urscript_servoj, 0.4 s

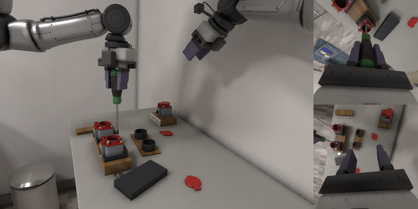R joints -19 37 -16 132 50 -62 -34, 294 -175 346, 29 60 -74, 91 -42 1, 50. L joints -4 17 -66 120 7 -105 62, 139 18 252, -7 1 -100, -12 -99 0, 29. Torso joints 692. Base. Camera -353 -271 372, 91 30 -30, 33 -94 4
servoj([-0.3365, 0.6521, -0.2762, 2.3018, 0.8667, -1.0885, -0.5935]) # right
rq_move(120) # right
servoj([-0.0658, 0.2947, -1.1596, 2.0916, 0.1180, -1.8286, 1.0845]) # left
rq_move(177) # left
set_torso([0.692])
set_base([0.000, 0.000, 0.0000])

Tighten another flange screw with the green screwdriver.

servoj([-0.3368, 0.6537, -0.2749, 2.3043, 0.8682, -1.0903, -0.5918]) # right
servoj([0.2163, 0.3537, -1.4759, 2.0780, 0.2798, -1.7926, 0.4146]) # left
rq_move(255) # left
set_torso([0.691])
set_base([0.000, 0.000, 0.0001])
